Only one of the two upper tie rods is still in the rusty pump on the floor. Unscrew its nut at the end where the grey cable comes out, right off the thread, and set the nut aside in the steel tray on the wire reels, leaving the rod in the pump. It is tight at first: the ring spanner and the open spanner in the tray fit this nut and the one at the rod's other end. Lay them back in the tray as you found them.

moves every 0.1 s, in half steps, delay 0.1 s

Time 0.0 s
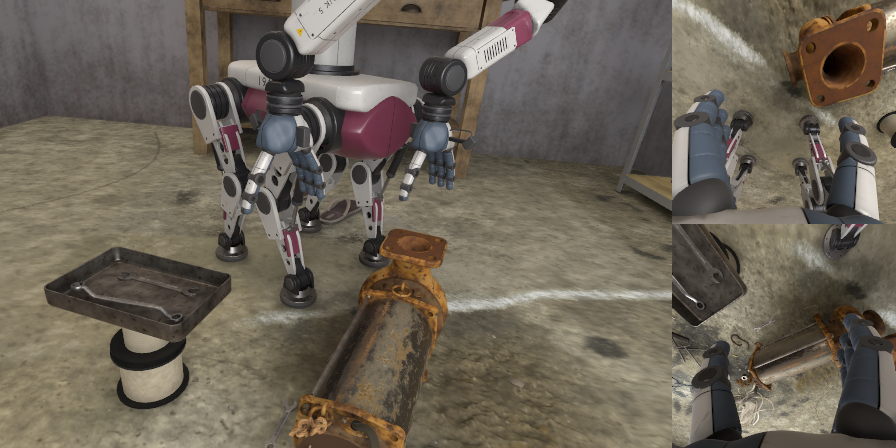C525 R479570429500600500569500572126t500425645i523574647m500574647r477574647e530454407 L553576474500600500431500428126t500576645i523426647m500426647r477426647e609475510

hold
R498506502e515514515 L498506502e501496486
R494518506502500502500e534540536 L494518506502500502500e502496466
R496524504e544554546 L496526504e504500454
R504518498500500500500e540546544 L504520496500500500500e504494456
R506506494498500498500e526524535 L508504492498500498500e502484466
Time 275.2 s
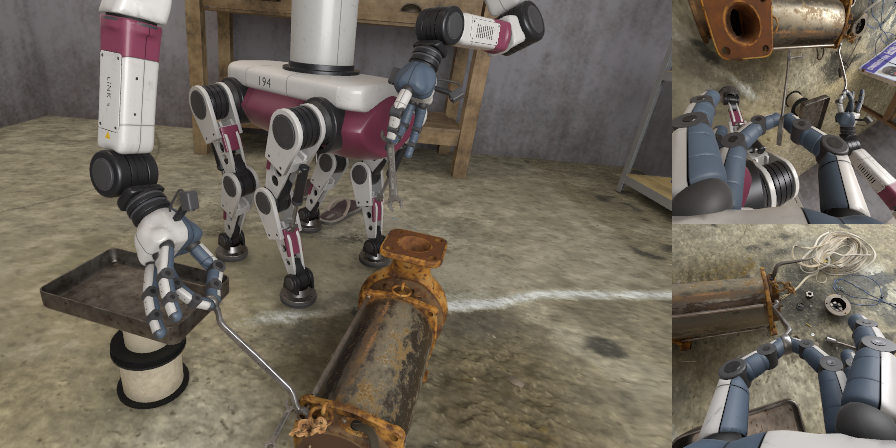C525 R460591378565560453450487414000t500496641i523578645m500506646r477578645e438480421 L530547458468587463466453419000t500506643i523422645m500490646r477423645e607493533

hold
R504502502
R500496500502500502500
R510484494506500510500
R524468491509500520500
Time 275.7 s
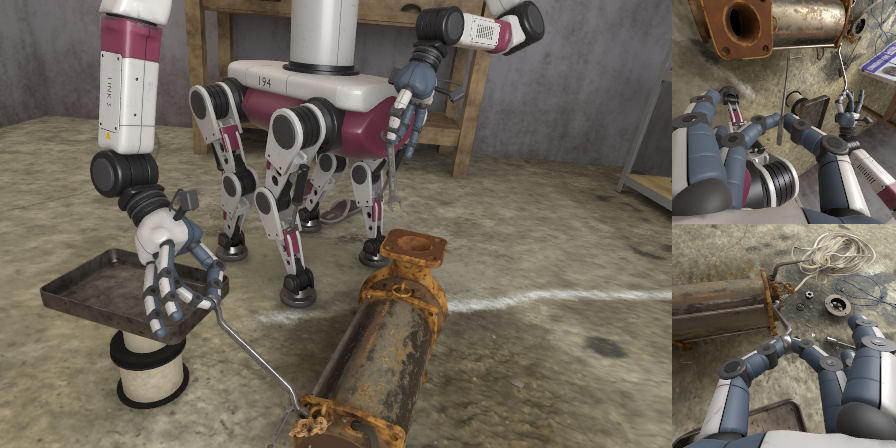C525 R461590377563562453450486415000t500496641i523578645m500506646r477578645e436476418 L530547458467587463466453419000t500506643i523422645m500490646r477423645e607493533

R539456486511500531500
R547452482512500535500
R549458484514498533500
R547464486513498529500
R545468488511498527500
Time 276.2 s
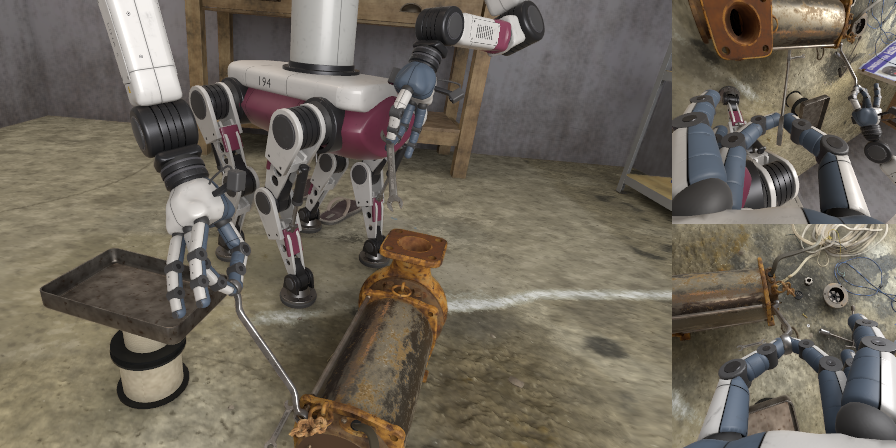C525 R470581373545580460454482413000t500496642i523578645m500506646r477578645e430458407 L530547458467587463466453419000t500506643i523422645m500490646r477423645e607493533

R545472488511498525500
R543476486511500525500
R543480486511500525500
R547482484511500527500
R549482482511500531500
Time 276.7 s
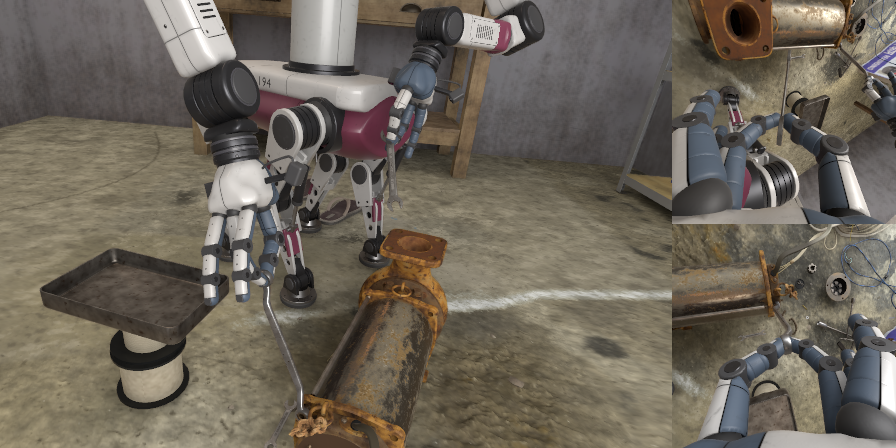C525 R481575370526591468458480411000t500496642i523578645m500506646r477578645e435449397 L530547458468587463466453419000t500506643i523422645m500490646r477423645e607493533

R557486481512500533500e589480448
R561488477514500537500e609482447
R565492471514500539500e622490456
R567496473514500539500e626502468
R567502473514500539500e629514482
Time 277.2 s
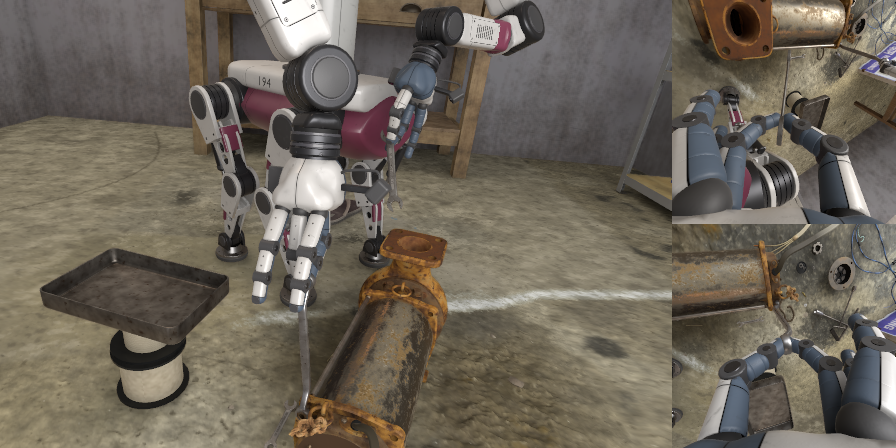C525 R498571363494598480465479409000t500496642i523578645m500506646r477578645e465444383 L530547458468587463466453419000t500506643i523422645m500490646r477423645e607493533

R567506475514500539500e628528496
R561510479512500535500
R555512483511500531500
R532514492507500518500
R510516500
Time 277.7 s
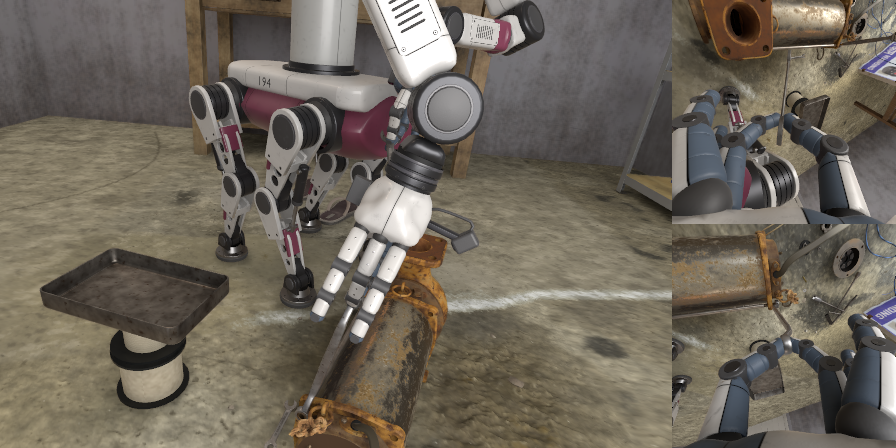C525 R512573358467594491471480406000t500496642i523578645m500506646r477578645e492453385 L530547458467587463466453419000t500506643i523422645m500490646r477423645e607493533

R480510507496500494500
R459504514493500482500
R439502519489500471500
R431504525488500465500
R427508529488500463500
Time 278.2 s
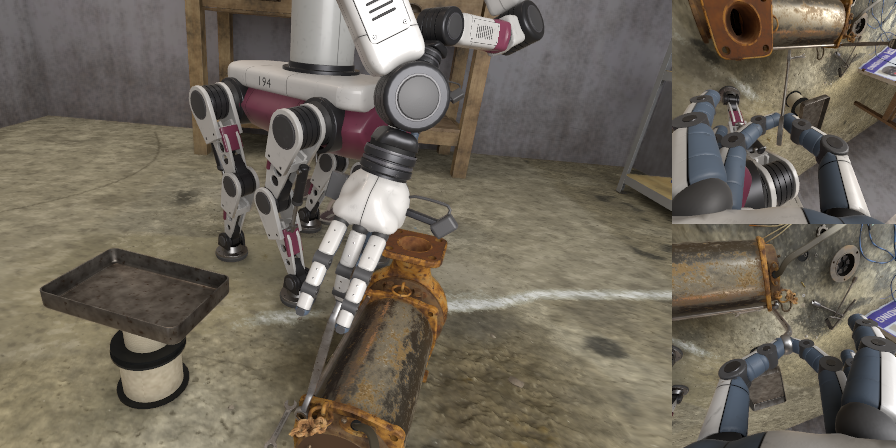C525 R503572361484597482468478408000t500496641i523578645m500506646r477578645e476446382 L530547458467587463466453419000t500506643i523422645m500490646r477423645e607493533

R427514529490500461500
R429520529490500461500
R431524529488500461500
R437530525490500463500
R443532521490500465500
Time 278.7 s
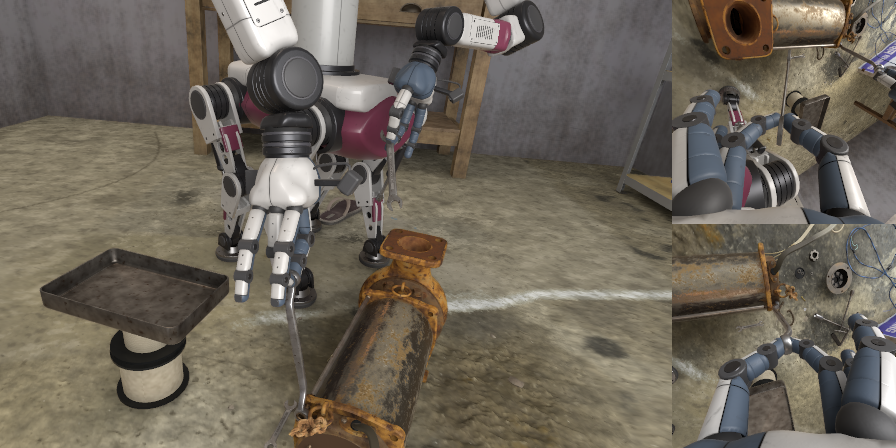C525 R488573367512595472461478410000t500496641i523578645m500506646r477578645e451445387 L530547458467587463466453419000t500506643i523422645m500490646r477423645e607493533

R451532518492500468500
R457534516491500470500
R461534514491500472500
R461536514491500474500
R463540514491500474500
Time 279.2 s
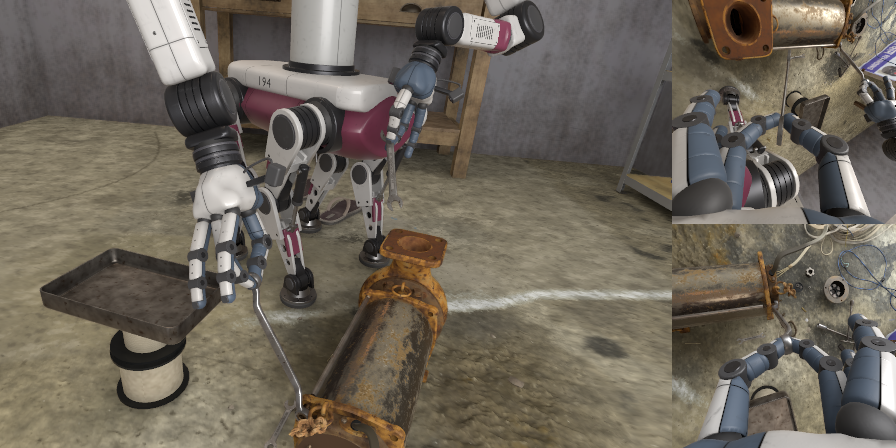C525 R475578372536586463456480412000t500496641i523578645m500506646r477578645e433451400 L530547458467587463466453419000t500506643i523422645m500490646r477423645e607493533

R465540514491498472500
R465546516492498468500
R463552516490500465500
R467554516490500465500
R475550515489500469500
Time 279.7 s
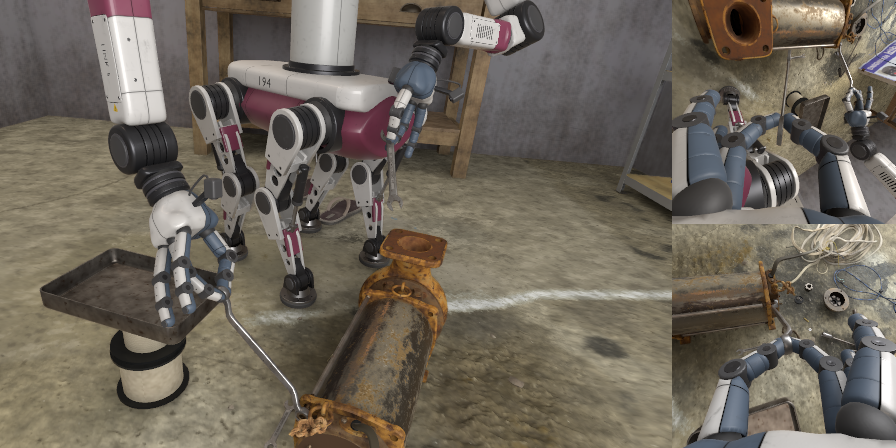C525 R464587376557569455452485414000t500496641i523578645m500506646r477578645e431466411 L530547458467587463466453419000t500506643i523422645m500490646r477423645e607493533

R489536512495500480500
hold
R508508500500500498500
hold
hold
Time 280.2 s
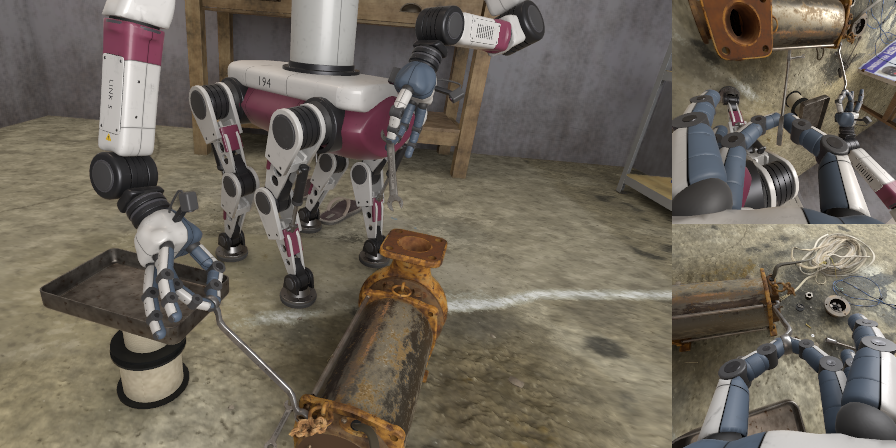C525 R460592377565559452450486415000t500496641i523578645m500506646r477578645e438481421 L530547458468587463466453419000t500506643i523422645m500490646r477423645e607493533

hold
R498502498
R496500498500502500500
hold
R496496500
